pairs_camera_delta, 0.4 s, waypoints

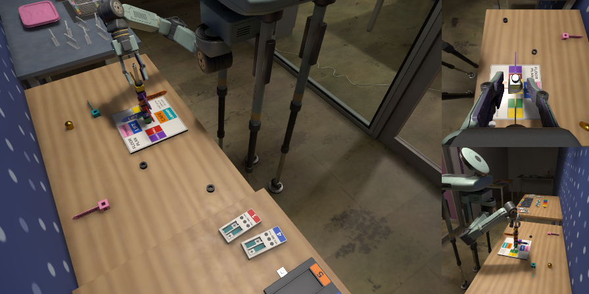R -321 -265 1147, 30 91 30, -86 39 -34, 45. Base. Camera 944, 0 -65 -76

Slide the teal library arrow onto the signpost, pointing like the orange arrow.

position x=-3 y=-8 z=+1 | base forward=+0 left=+0 turn_left=+0.0
